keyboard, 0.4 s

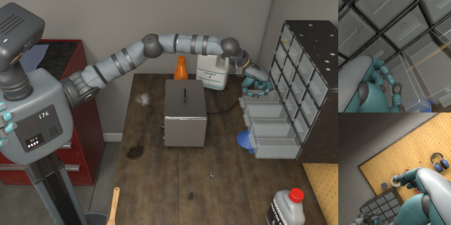R -301 313 349, 57 10 82, 77 -41 -49, 96, tips 15 -12 123, 21 106 124, 4 106 125, -13 107 122, -28 104 102. L 312 640 797, 7 100 0, -100 7 1, 9, tips 18 -30 107, 18 -63 108, 6 -44 65, -10 -42 58, -22 -41 52. Camera 968, 0 67 74, 100 0 0

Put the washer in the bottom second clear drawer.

L> d24 f33 s4 x9
